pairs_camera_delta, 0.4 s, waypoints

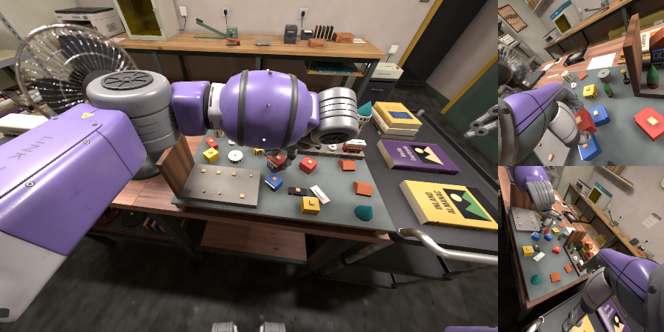R 429 -21 261, 0 66 75, -48 -66 58, 96, tips 15 -12 123, 21 106 124, 4 106 125, -13 107 122. L 81 -16 472, 1 66 75, 63 58 -51, 34, tips 15 -22 124, 24 -70 125, 7 -71 125, -10 -43 56. Base. Head 0 49. Camera 465, 0 -66 -75

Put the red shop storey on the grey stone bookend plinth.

R: position x=+0 y=+0 z=+0 thumb thumb_x=+0 thumb_y=+0 thumb_z=+0 index index_x=+0 index_y=+0 index_z=+0 ring ring_x=+0 ring_y=+0 ring_z=+0 | L: position x=-52 y=+6 z=+3 rotation rx=-0.1 ry=-11.8 rz=-13.1 grip=-15 thumb thumb_x=+4 thumb_y=-30 thumb_z=-10 index index_x=-3 index_y=+16 index_z=-4 middle middle_x=-1 middle_y=+15 middle_z=-6 ring ring_x=+0 ring_y=+0 ring_z=+0
